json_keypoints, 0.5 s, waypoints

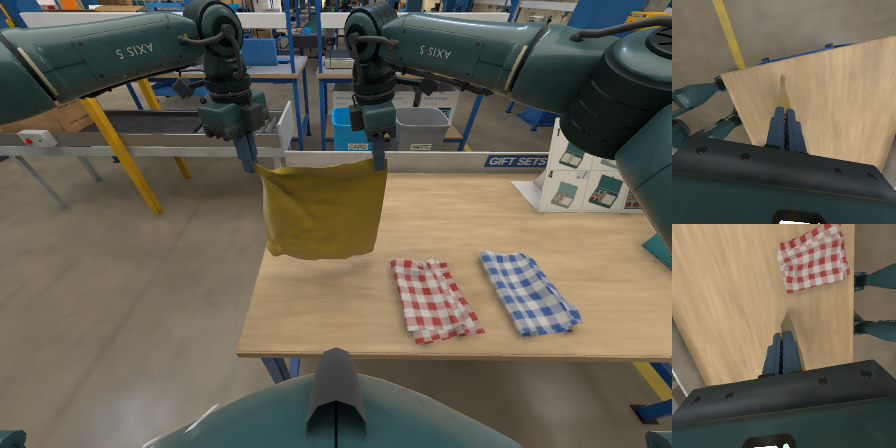R 558 -84 308, 1 -17 -99, -100 -4 -1, 2. L 549 167 309, 0 -2 -100, 90 -43 0, 3. Base. Head 0 43. Camera 112 0 556, 73 0 -68, 0 -100 0
{"right": {"points": [556.4, -64.4, 426.3, 568.8, -84.0, 308.1, 546.9, -84.8, 307.9]}, "left": {"points": [549.2, 168.5, 428.9, 558.8, 161.9, 309.0, 538.3, 171.5, 308.9]}, "base": [0.0, 0.0, 0.000], "head": [0.001, 0.749]}

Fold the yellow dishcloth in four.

{"right": {"points": [550.5, -64.6, 419.9, 561.9, -83.9, 301.5, 541.8, -84.7, 301.4]}, "left": {"points": [544.2, 168.5, 422.4, 552.6, 162.4, 302.4, 534.5, 170.9, 302.4]}, "base": [0.0, -0.1, 0.000], "head": [0.002, 0.749]}
